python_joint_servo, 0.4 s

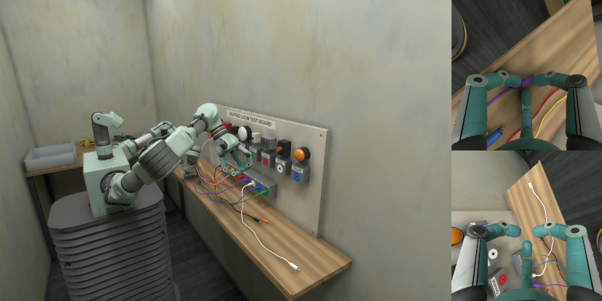R joints 157 56 -130 103 -138 132 42, 444 -477 283, 30 -51 -81, -41 70 -59, 22, tips 0 -19 133, 16 9 133, -16 10 132. L joints 106 21 -111 106 -135 132 119, 464 194 11, 2 56 -83, 4 83 56, 22, tips 0 19 133, 17 -9 132, -16 -9 133. Torso joints 216. Base. Camera 4 -1182 640, 44 84 -31, 88 -48 -4
right.servo_j([2.746, 0.969, -2.268, 1.805, -2.416, 2.298, 0.727])
right.gripper.move(0.022)
right.move_thumb(0.000, -0.019, 0.133)
right.move_index(0.016, 0.009, 0.133)
right.move_middle(-0.016, 0.010, 0.132)
left.servo_j([1.858, 0.368, -1.937, 1.848, -2.348, 2.311, 2.080])
left.gripper.move(0.022)
left.move_thumb(0.000, 0.019, 0.133)
left.move_index(0.017, -0.009, 0.132)
left.move_middle(-0.016, -0.009, 0.133)
torso.move(0.216)
base.move(0.000, 0.000, 0.000)

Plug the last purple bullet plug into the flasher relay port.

right.servo_j([2.745, 0.968, -2.267, 1.804, -2.415, 2.298, 0.728])
right.move_index(0.017, 0.010, 0.132)
right.move_middle(-0.017, 0.010, 0.132)
left.servo_j([1.850, 0.333, -1.965, 1.839, -2.363, 2.324, 2.094])
left.move_index(0.016, -0.009, 0.132)
left.move_middle(-0.016, -0.009, 0.132)
